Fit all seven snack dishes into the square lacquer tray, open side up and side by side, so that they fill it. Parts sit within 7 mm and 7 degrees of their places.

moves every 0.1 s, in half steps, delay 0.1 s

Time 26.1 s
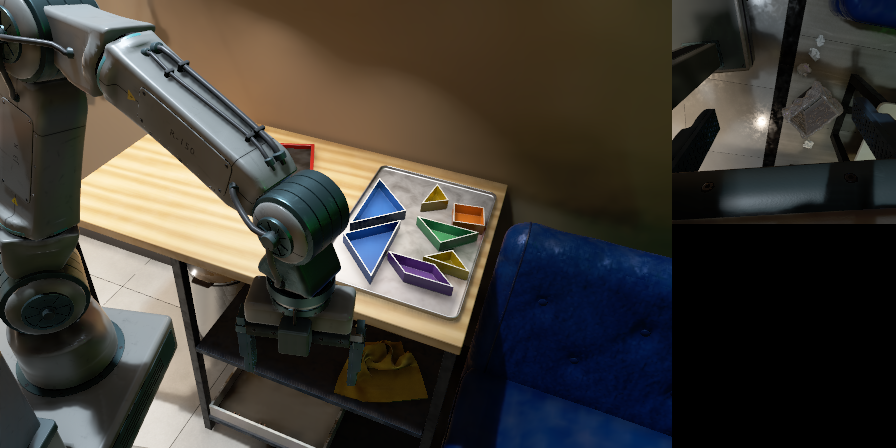C538 R501637351499600500599501488110e430554396

hold
B500500495
B499500483
B497500466
R499500498 B496500449
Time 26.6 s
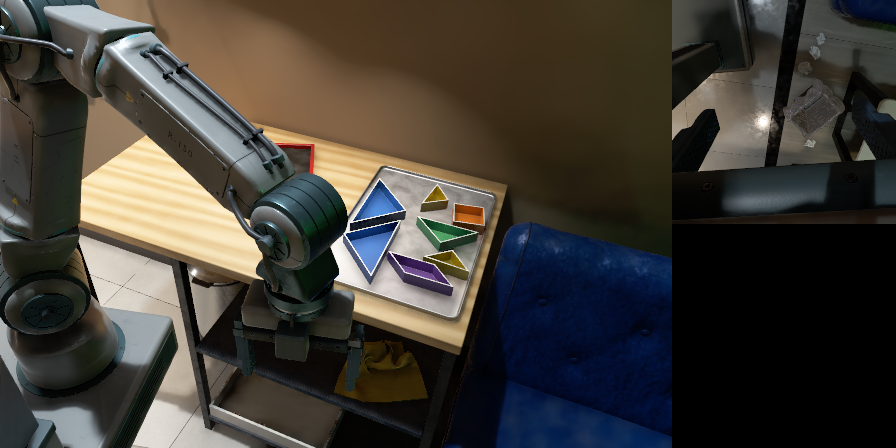C538 R500637348499600500599501486110e430554396

R499500496 B495500438
B494500431
B494500428
B495500429
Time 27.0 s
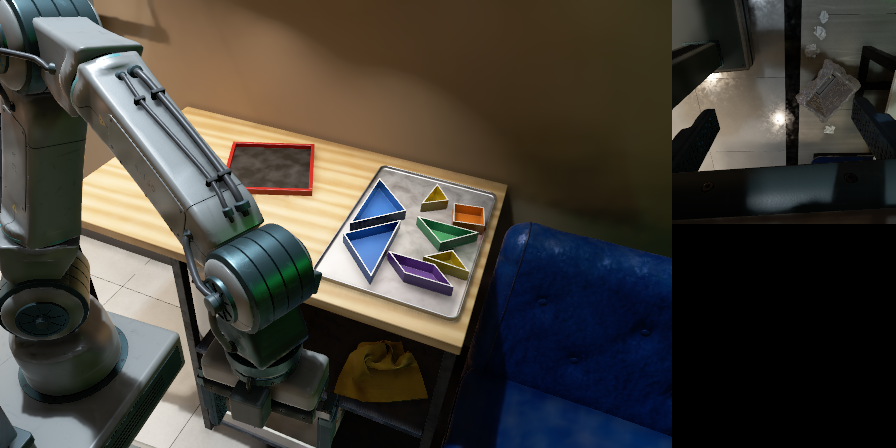C538 R492637328499600500595501468110e432554389

B495500436
B496500447
B497500461
B498500476
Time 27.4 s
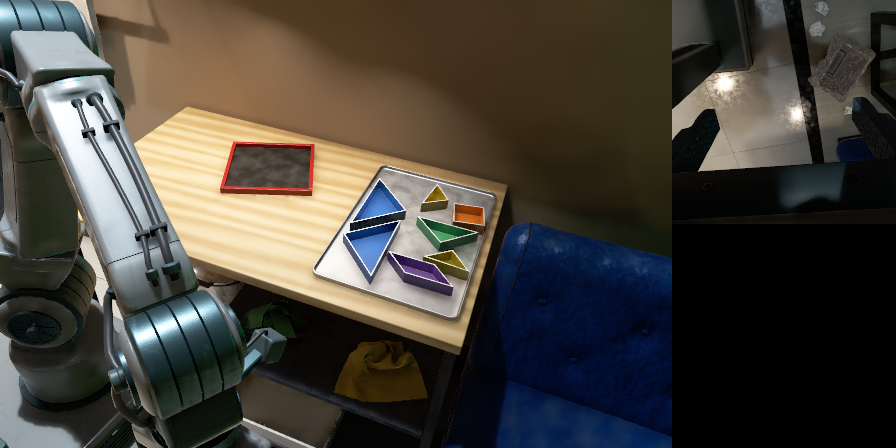C538 R482637310499600500587501451110e434554381

B501500493
R501500502 B511500506
B526500515
B540501522
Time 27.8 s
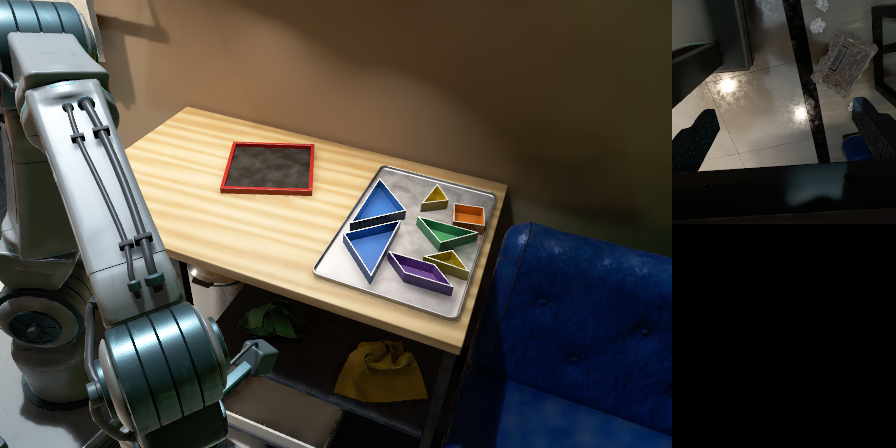C538 R482637310500600500586501450110e435554380

R504500505 B551502527
B558502529
B561502527
R501498502 B558502526
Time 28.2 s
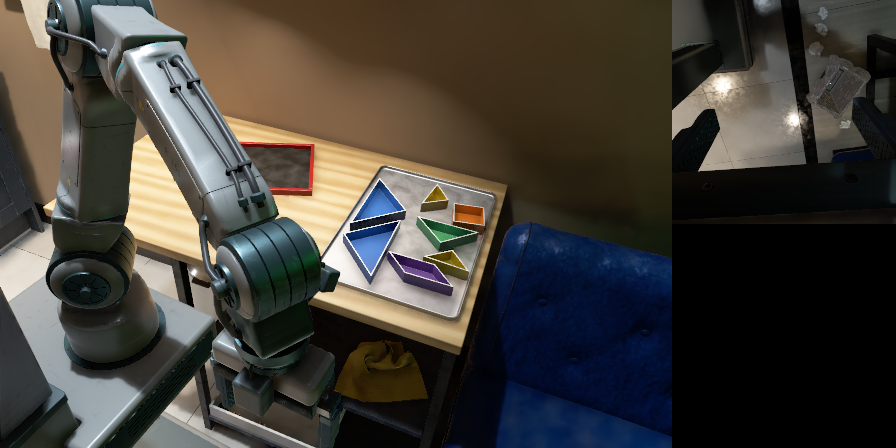C538 R497637337499600500590501457110e444554401

B552501524
B541501519
B528501513
B513500507
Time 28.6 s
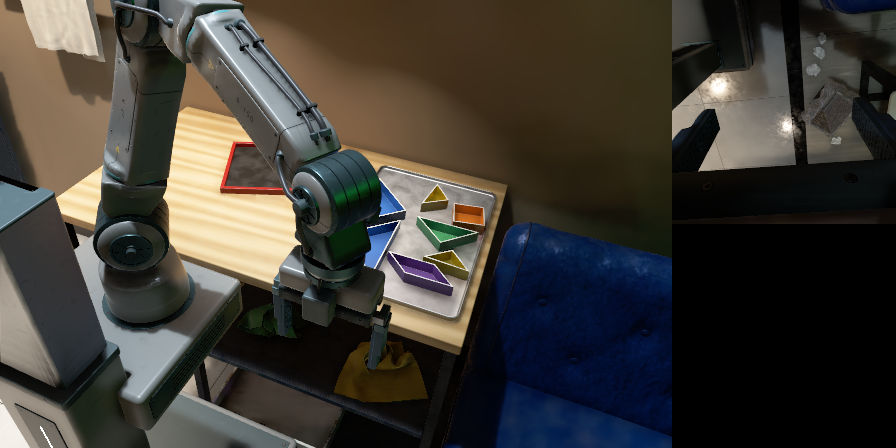C538 R510637363499600500593501463110e452554423

hold
hold
R499500498
hold
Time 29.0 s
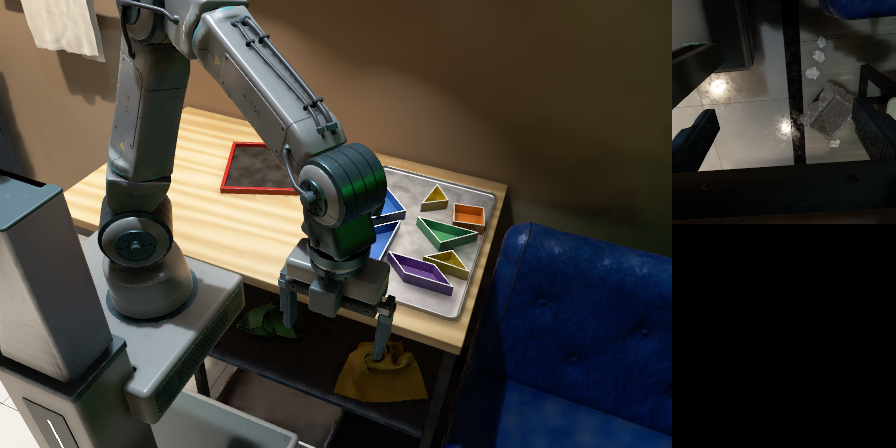C538 R510637364499600500593501463110e453554427

hold
hold
R501502504500500500460
R506504513500502500460
R517512530500506500460
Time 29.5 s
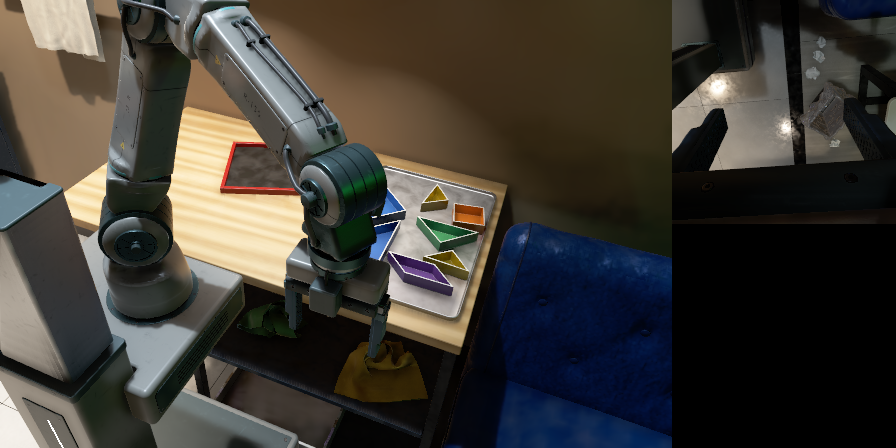C538 R510637365499600500593501463081e453554427

R528522552500510500460
R541534578500516500460
R553540595500520500475
R558544606500522500500
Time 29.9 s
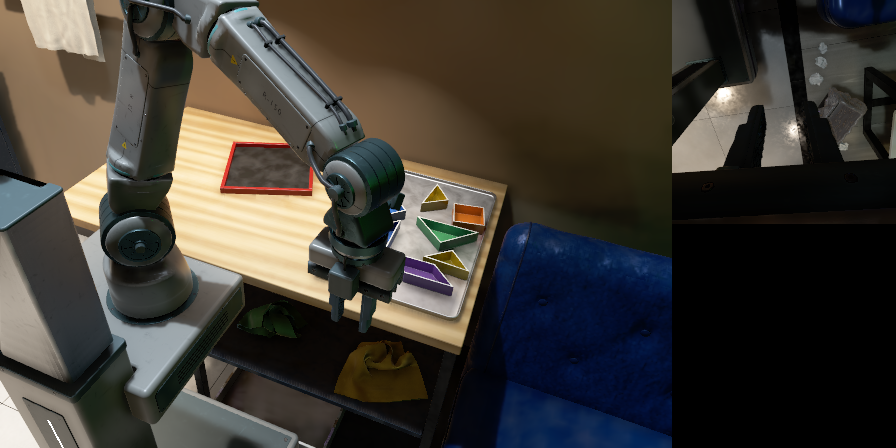C538 R517643377499600500589500455030e453554430

R560544612502522499500
R560544614502524499500e534516553
R560542614500524500500e540522559
R560542614500522500500e541526561
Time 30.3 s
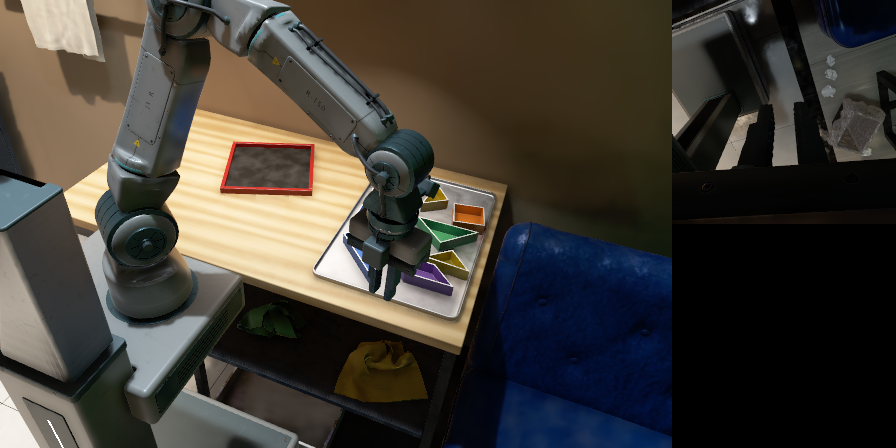C538 R530652401499600500580500440016e459557439

R560544612502522499500e541530561
R560544612501524498500
R562544611500524500500
R560542612500522500500
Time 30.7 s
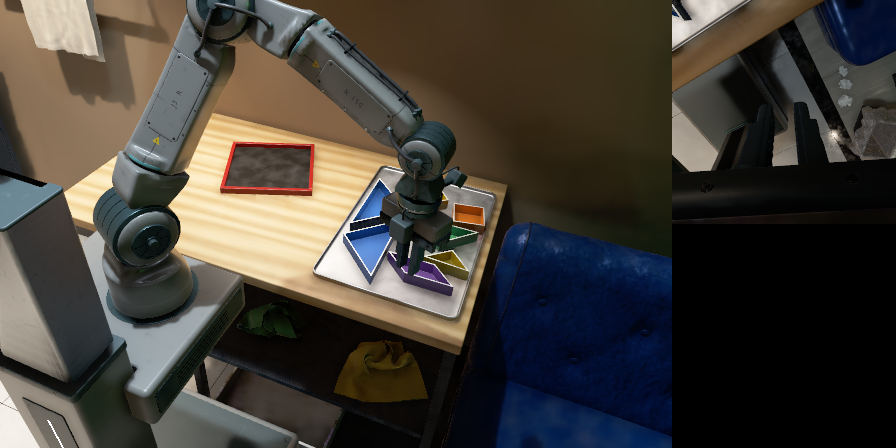C538 R543662425500600500568500427016e468563452

R560544612502522499500
R560542612501522498500e537556564
R560542612501524498500e538562566
R560542614500524500500
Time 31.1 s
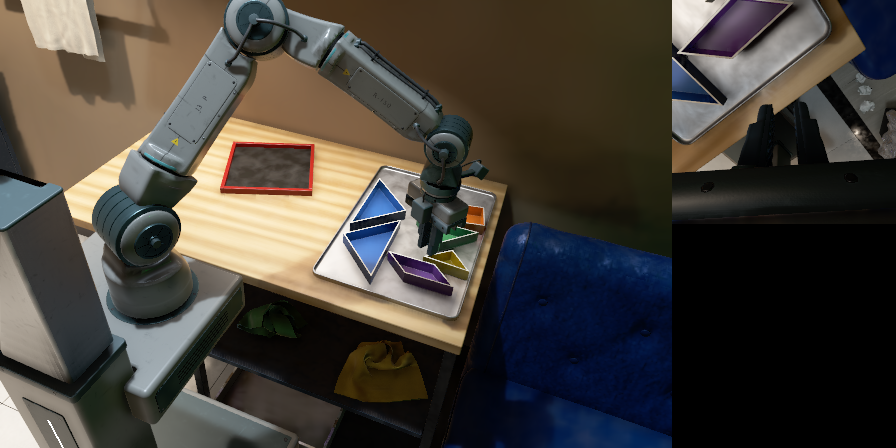C538 R556671449500600500555500417016e477574465

R559544610500522500500
R555544605502520499500
R550542594502520499500
R540538572502516499500
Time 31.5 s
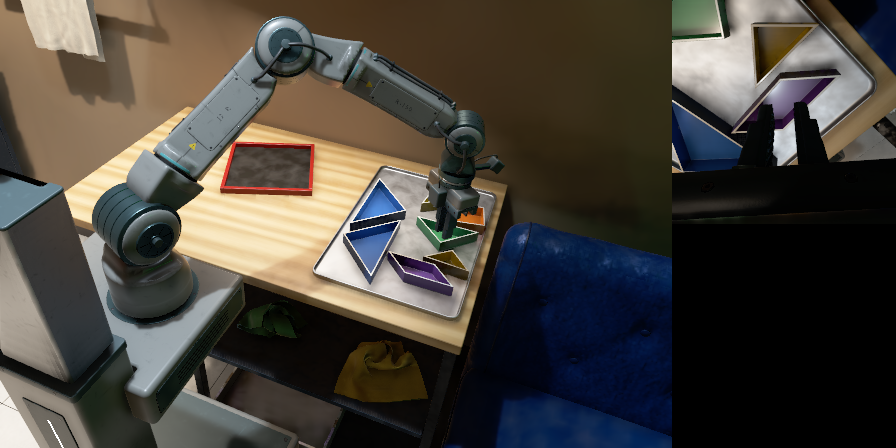C538 R568680472499600500541500409016e485588477

R529534550499510498500
R516520525
R505510511502502499500
hold
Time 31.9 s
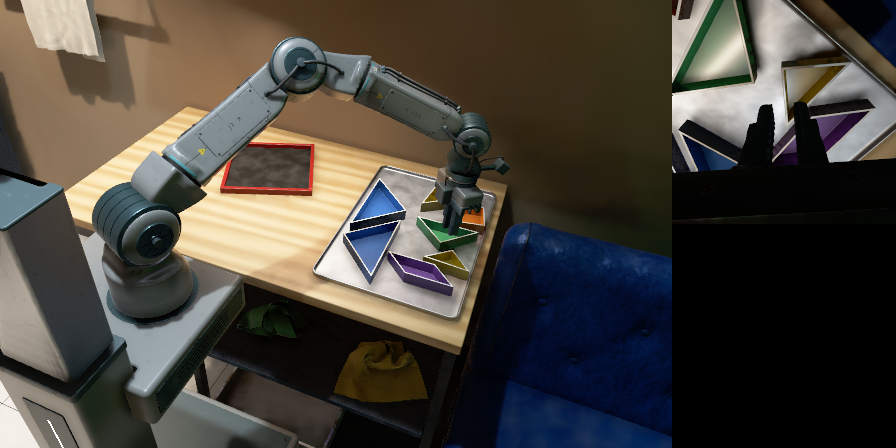C538 R573687481500600499535499406016e490598481

hold
hold
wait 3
R499500498
hold
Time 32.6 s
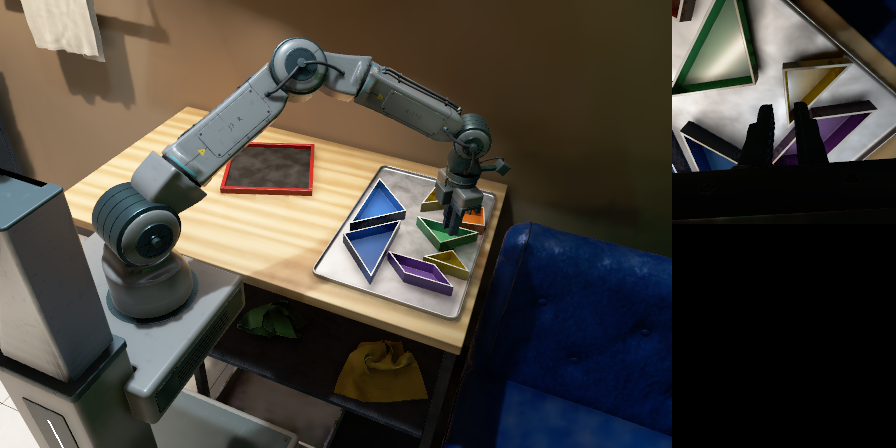C538 R573687481500600500534500406016e490598481

hold
hold
R500514500
R499530498e503516510
R498540499498500499500
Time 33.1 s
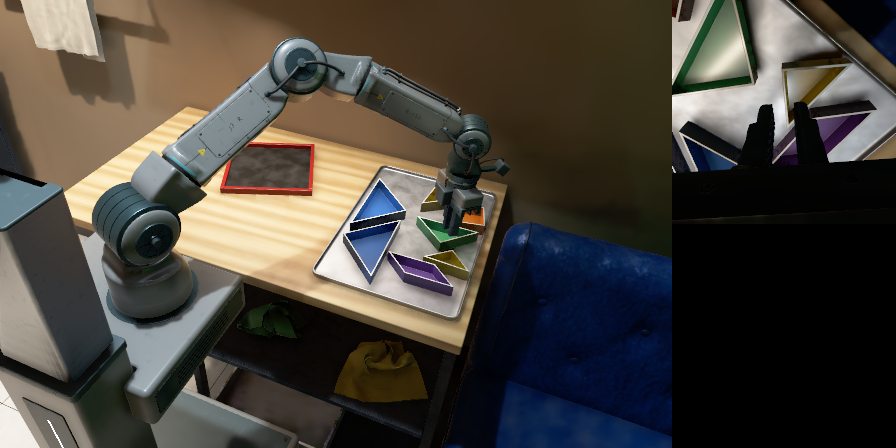C538 R573688481500600500534500406016e490598481

R496540499
R496538501
R498538499
R498536499
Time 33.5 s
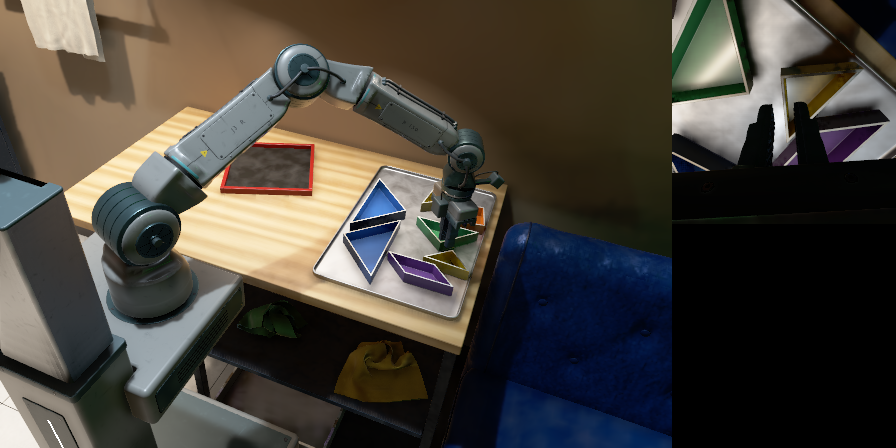C538 R572696481500600499535499406016e491602483

R500532500
R500528500
R500524500
R500518500
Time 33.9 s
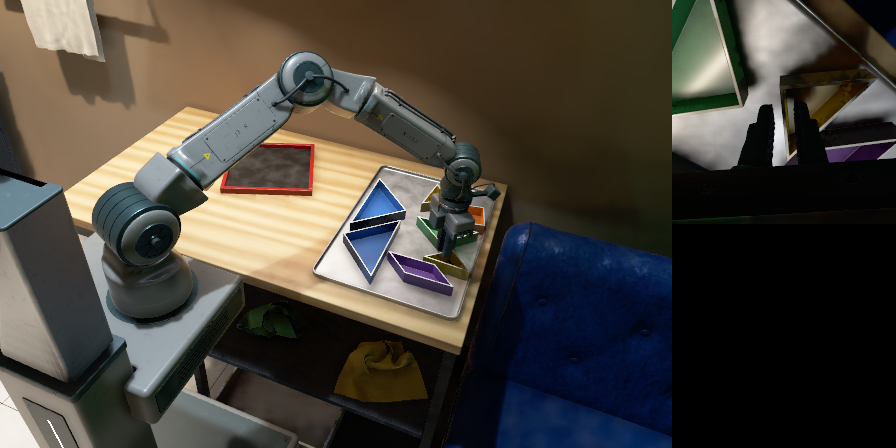C538 R572703481500600499535499406016e493606484

R500510500
R500504500
hold
R500500500500500500484
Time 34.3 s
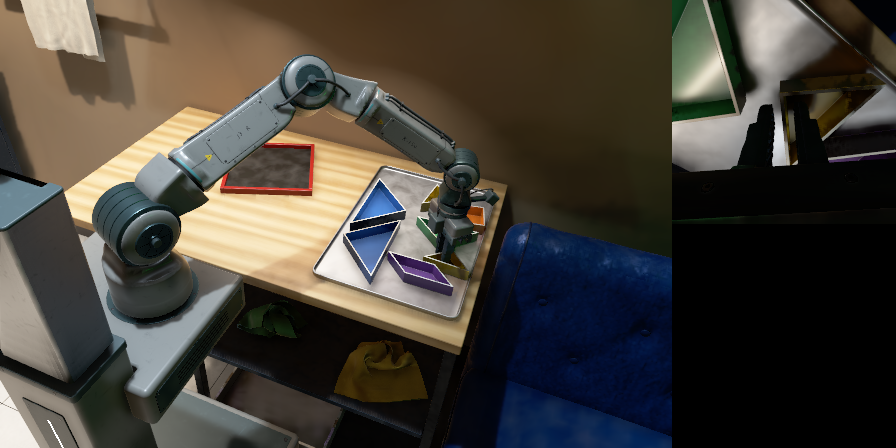C538 R572706481500600499535499406016e493607484

hold
hold
hold
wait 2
R500494500
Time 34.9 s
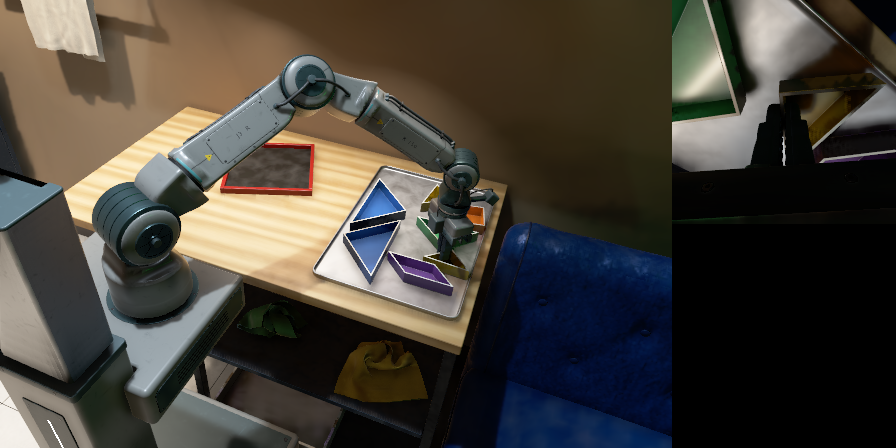C538 R572706481500600499535499406002e493607484

R500484500
R500464500
R500444500
R496432501500498500500
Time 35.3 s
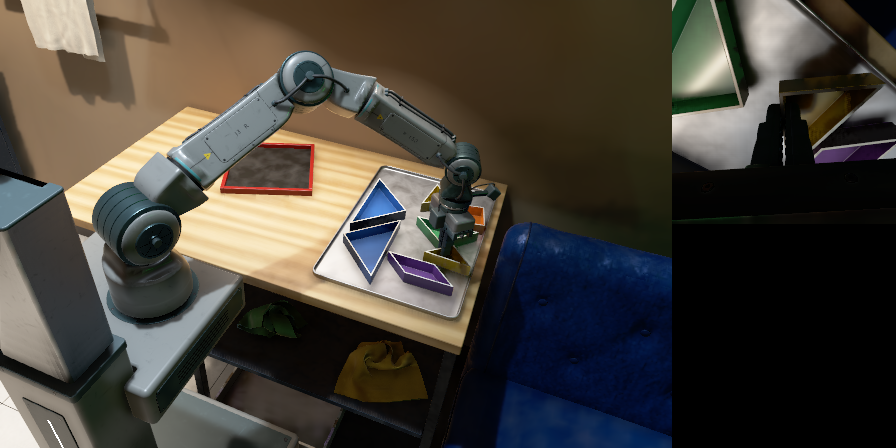C538 R572701481500600499534499406002e493605483

R490434507500494500500e477468500
R473452520500484500500e467468509
R454472536500472500500
R435488554500458500500
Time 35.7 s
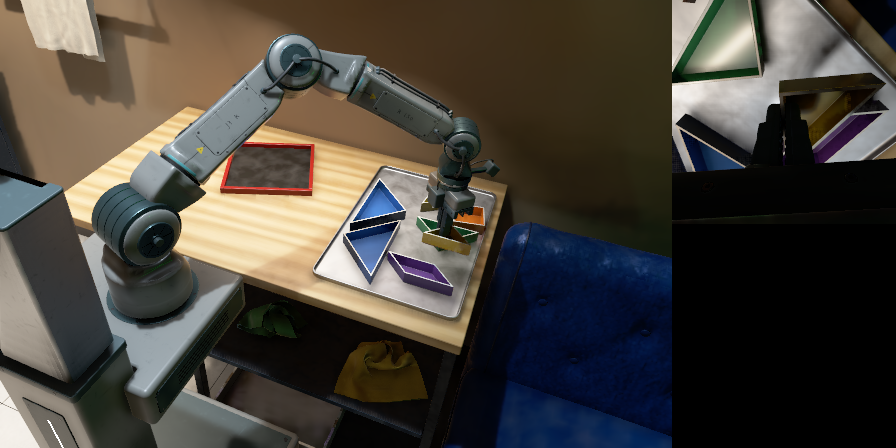C538 R568689484501600500542499409002e488598483

R420498567498448501500
R411500574498442501500
R407500575500438500500e436464517
R407500575500438500500
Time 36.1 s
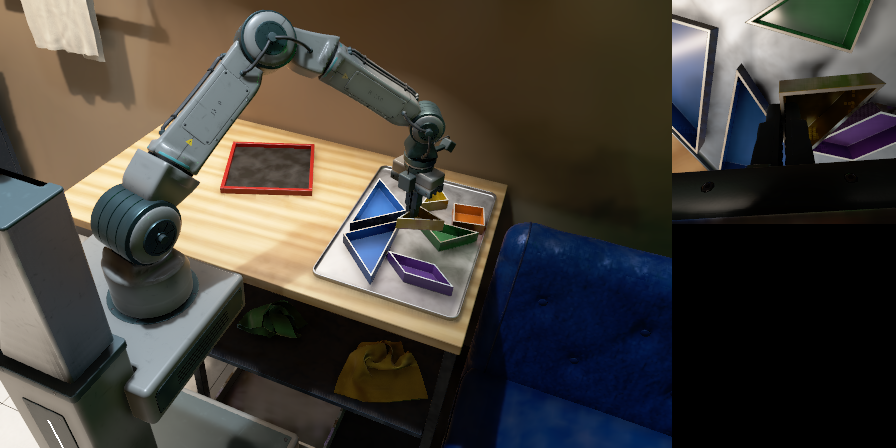C538 R551688498501600499574499432002e476589487

R406500577500440500500
R406498577501440502500
R407498575501440502500
R407500575500440500500
